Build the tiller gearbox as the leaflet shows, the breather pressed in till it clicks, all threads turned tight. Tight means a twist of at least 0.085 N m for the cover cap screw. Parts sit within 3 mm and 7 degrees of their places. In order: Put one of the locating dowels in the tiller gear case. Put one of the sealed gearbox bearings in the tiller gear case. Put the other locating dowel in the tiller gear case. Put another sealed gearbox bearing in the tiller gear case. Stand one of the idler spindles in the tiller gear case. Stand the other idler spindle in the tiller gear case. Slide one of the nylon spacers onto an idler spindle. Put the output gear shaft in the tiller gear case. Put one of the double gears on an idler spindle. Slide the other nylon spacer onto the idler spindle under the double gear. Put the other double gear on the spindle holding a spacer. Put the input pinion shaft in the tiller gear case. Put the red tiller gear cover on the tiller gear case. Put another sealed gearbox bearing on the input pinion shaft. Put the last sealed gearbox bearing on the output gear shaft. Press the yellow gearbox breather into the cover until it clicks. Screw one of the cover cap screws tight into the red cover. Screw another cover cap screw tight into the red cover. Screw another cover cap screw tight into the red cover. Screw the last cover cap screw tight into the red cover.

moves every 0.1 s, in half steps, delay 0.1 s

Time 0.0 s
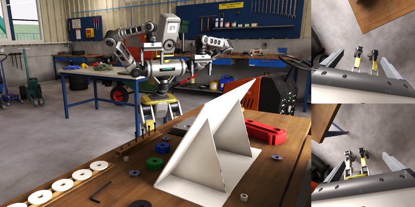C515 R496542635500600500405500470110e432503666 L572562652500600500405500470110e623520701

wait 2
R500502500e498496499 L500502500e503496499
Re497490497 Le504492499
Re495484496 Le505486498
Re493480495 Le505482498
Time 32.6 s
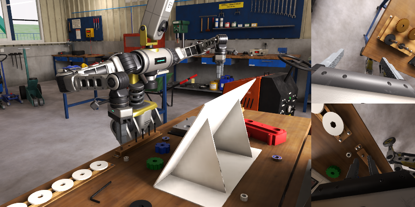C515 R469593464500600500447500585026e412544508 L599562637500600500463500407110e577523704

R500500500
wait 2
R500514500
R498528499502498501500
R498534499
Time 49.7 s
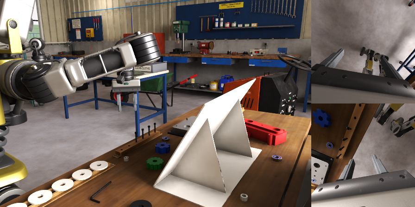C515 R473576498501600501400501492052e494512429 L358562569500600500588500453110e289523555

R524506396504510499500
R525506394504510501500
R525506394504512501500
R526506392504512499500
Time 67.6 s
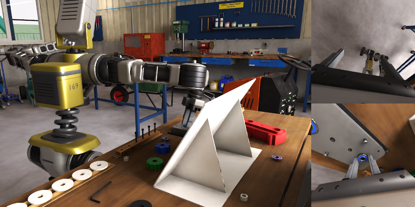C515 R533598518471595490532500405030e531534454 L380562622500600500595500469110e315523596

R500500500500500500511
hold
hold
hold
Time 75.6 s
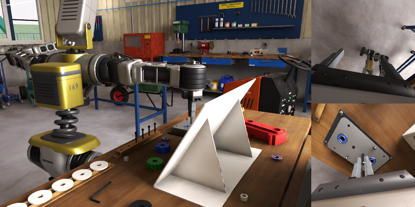C515 R541591527500600500524500403009e531534455 L380562622500600500595500469110e315523596

R500510500500524500500
R500510500500518500500
R500508500
R500506500
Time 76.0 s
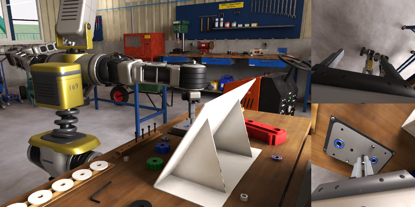C515 R541593527500600500508500400009e531534455 L380562622500600500595500469110e315523596

R500504500500500500500
hold
hold
R500502500500500500513
hold
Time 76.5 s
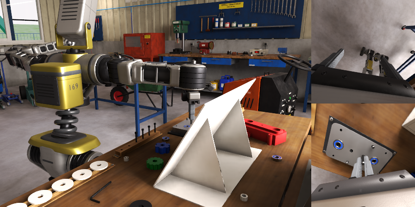C515 R541593527500600500508500400009e531534455 L380562622500600500595500469110e315523596

hold
hold
R500488500
R500470500
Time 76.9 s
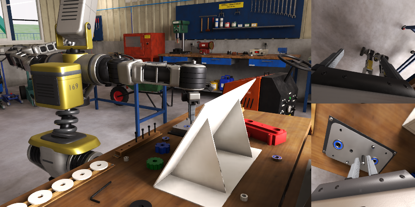C515 R541593527500600500508500400022e531534455 L380562622500600500595500469110e315523596

R506446508500500500506
R518424521500498500500
R535430544500494500500
R554460568500490500500
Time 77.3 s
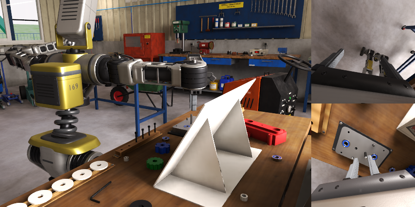C515 R545579531500600501510501400028e534532460 L380562622500600500595500469110e315523596

R565486585500488500500e538472590 Le501500498
R570496591500488500500
R572494589501490498500
R570498589501490498500
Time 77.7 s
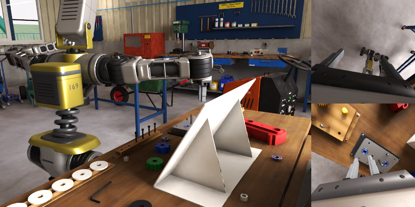C515 R559576550499600500518500402028e541527480 L380562622500600500595500469110e315523596

R572498589501488498500
R572498589501488498500
R567506585501490498500
R562524577501490498500
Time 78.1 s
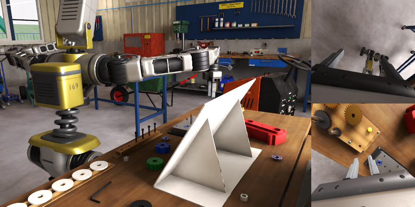C515 R574576569499600500526501403028e542524504 L380562622500600500595500469110e315523596

R548538557501492498500
R526546528
R510538508
R504524499
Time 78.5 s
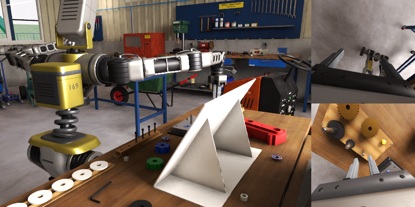C515 R580584577499600500529501404028e539528517 L380562622500600500595500469110e315523596

R502512501
hold
hold
hold
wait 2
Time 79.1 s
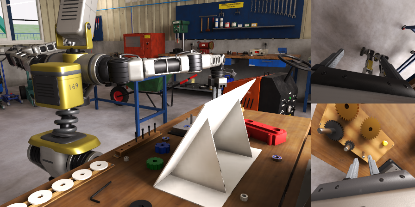C515 R580586577500600501529501404028e539529517 L380562622500600500595500469110e315523596

R500516500498500499500
R501532498
R501542498
R500538500
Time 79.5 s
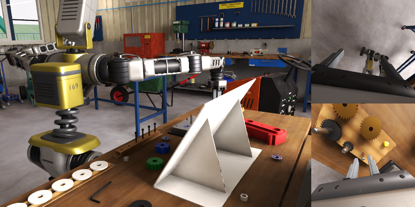C515 R580591576500600500529500404028e539531518 L380562622500600500595500469110e315523596

R500526500
R500514500
hold
hold
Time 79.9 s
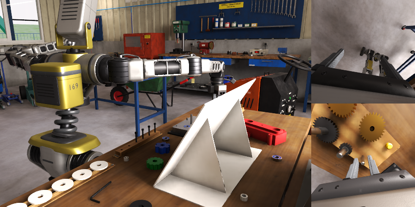C515 R580595576500600500529500404028e539533518 L380562622500600500595500469110e315523596

R500500500501500498472
hold
hold
hold
